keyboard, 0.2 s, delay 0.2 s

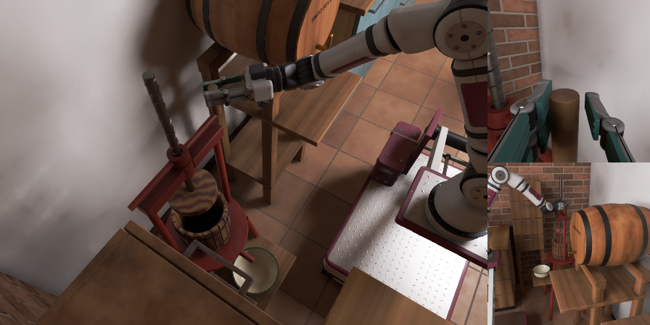R -114 622 611, -99 5 -16, -16 0 99, 33. Camera 1785, -5 84 54, 100 6 0

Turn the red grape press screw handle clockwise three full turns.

> d10 f1 s8 e1 j1 x11
